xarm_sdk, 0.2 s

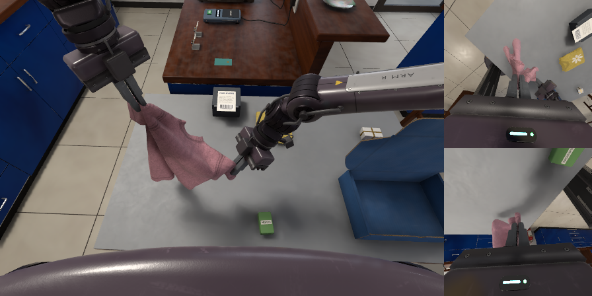R 393 -35 168, -24 51 -83, -94 -33 7, 2. L 422 166 405, -6 -15 -99, 71 -70 6, 3. Base. Head 0 57. Camera 126 0 704, 54 0 -84, 0 -100 0
right.set_servo_cartesian([393.4, -35.0, 167.9, 174.9, 33.9, -73.8])
right.set_gripper_position(19)
left.set_servo_cartesian([421.7, 166.1, 405.2, 176.3, 8.5, 44.9])
left.set_gripper_position(26)
base.move(0.0, 0.0, 0.0)
head.move(-0.1, 57.3)

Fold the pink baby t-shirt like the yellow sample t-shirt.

right.set_servo_cartesian([390.3, -47.8, 184.0, 174.9, 30.3, -75.5])
right.set_gripper_position(0)
left.set_servo_cartesian([416.1, 173.6, 402.1, 176.5, 10.0, 50.7])
left.set_gripper_position(14)
